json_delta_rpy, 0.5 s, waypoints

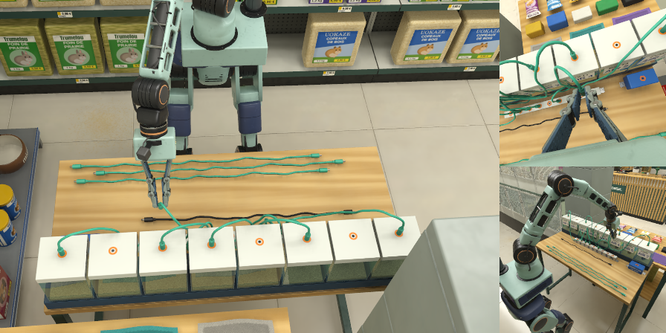R 652 -171 1035, 46 1 -89, 0 -100 -1, 12. Camera 1407 -89 2280, -56 10 -82, 9 99 6

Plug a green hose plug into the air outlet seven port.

{"arm": {"position": {"x": -2.4, "y": 72.6, "z": -88.0}, "rotation": {"roll": -0.9, "pitch": -14.1, "yaw": 0.2}, "grip": 0.00}}
